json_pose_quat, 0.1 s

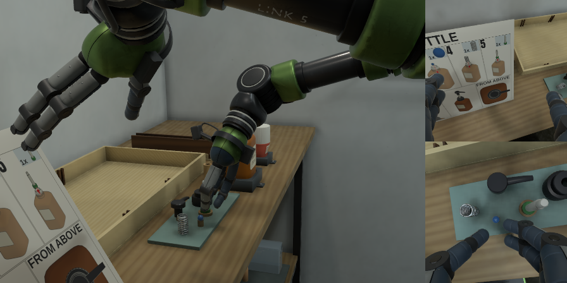R 542 -191 843, 34 2 -94, -14 -99 -7, 18, tips 0 -18 146, 12 17 147, -12 17 147. L 593 144 1076, 62 -23 -75, -38 -93 -3, 126, tips 0 75 145, 12 -74 147, -12 -74 147. Base. Camera 313 616 1188, 25 -93 -26, -97 -26 -3
{"right": {"position": [0.542, -0.191, 0.843], "rotation": [0.023, -0.982, 0.077, -0.173], "gripper": 0.018, "thumb": [0.000, -0.018, 0.146], "index": [0.012, 0.017, 0.147], "middle": [-0.012, 0.017, 0.147]}, "left": {"position": [0.593, 0.144, 1.076], "rotation": [0.055, 0.916, -0.185, 0.351], "gripper": 0.126, "thumb": [0.000, 0.075, 0.145], "index": [0.012, -0.074, 0.147], "middle": [-0.012, -0.074, 0.147]}, "base": [0.000, 0.000, 0.000]}

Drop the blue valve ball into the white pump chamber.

{"right": {"position": [0.547, -0.192, 0.831], "rotation": [0.023, -0.982, 0.077, -0.172], "thumb": [0.000, -0.019, 0.146], "index": [0.012, 0.017, 0.146]}}
